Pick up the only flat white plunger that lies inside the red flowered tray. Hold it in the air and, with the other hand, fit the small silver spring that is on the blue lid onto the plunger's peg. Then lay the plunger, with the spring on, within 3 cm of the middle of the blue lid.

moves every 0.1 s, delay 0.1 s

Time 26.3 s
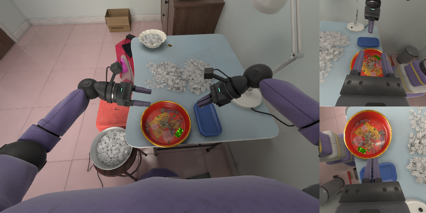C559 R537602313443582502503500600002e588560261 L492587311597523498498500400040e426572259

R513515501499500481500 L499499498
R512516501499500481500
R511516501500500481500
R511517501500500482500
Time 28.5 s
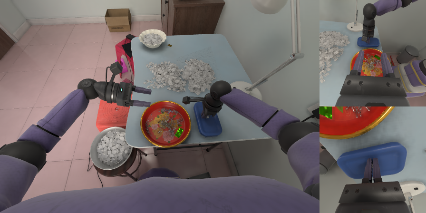C559 R549630316499600500503500600017e577567268 L492587311597523498498500400040e426572259

hold
hold
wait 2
R499495499500500500540
R500489499500500500540
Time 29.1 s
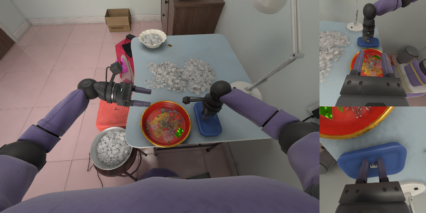C559 R549629316499600500503500600022e577567268 L492587311597523498498500400040e426572259

R502480498500500500540
R504472498500500500539
R509465499
R514463499
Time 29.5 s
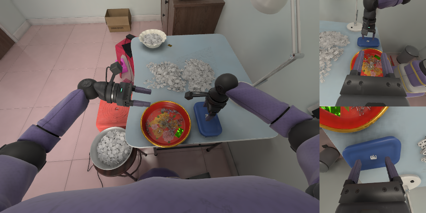C559 R551618315499600500503500600067e581562268 L492587311597523498498500400040e426572259

R515470498
R513479498
R510488499
R506493499
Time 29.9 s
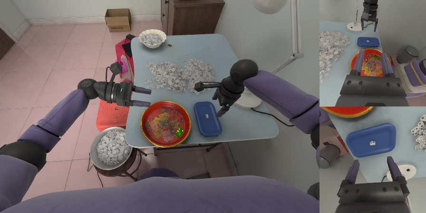C559 R557608315499600500502500600067e586557267 L492587311597523498498500400040e426572259

hold
hold
R500499499
hold
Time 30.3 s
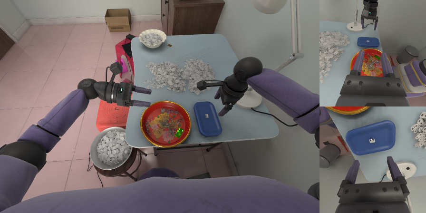C559 R558608315499600500503500600067e586557266 L492587311597523498498500400040e426572259

hold
hold
hold
hold
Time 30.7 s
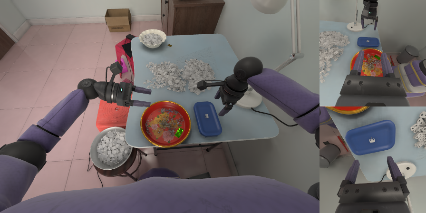C559 R558608315499600500503500600067e586557266 L492587311597523498498500400040e426572259

hold
hold
hold
hold
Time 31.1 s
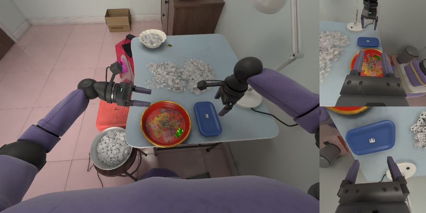C559 R558608315499600500503500600067e586557266 L492587311597523498498500400040e426572259

done
